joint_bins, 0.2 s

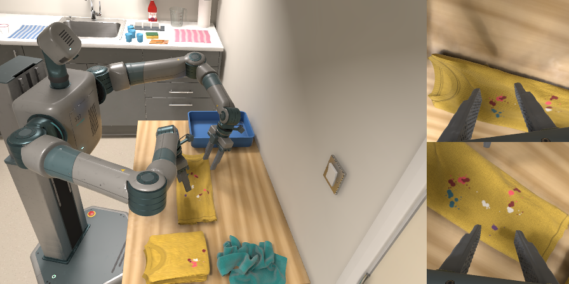R joints 93 20 -100 122 -107 80 65, 516 -3 862, 25 7 -97, 63 -77 10, 58. L joints 99 31 -109 90 -68 80 -86, 596 157 861, -25 -7 -97, 63 -77 -10, 58. Torso joints 631. Base. Camera 704 -914 1798, -7 79 -61, 98 16 8

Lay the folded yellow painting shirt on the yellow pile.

123 116 129 124 123 134 157 116 123 119 132 122 127 129 111 116 129 128 128 128
